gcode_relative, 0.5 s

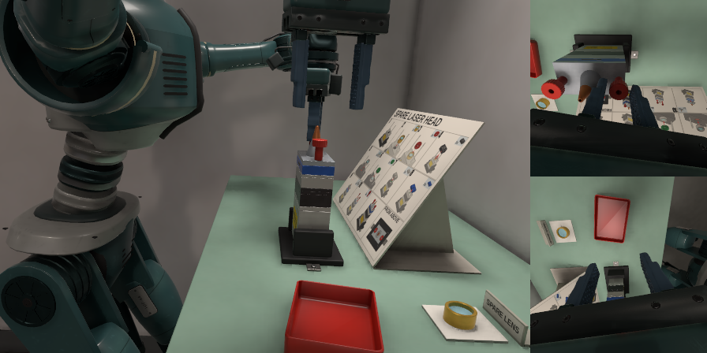R 352 -247 294, 1 0 -100, -99 -17 -1, 60. L 376 42 218, 0 0 -100, 22 98 0, 34. Base. Camera 276 -717 304, 1 97 -22, 100 0 5

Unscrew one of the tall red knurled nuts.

T2 G91 G1 X0.1 Y0.2 Z0.8 A-0.2 B0.0 C-30.8 S33.5
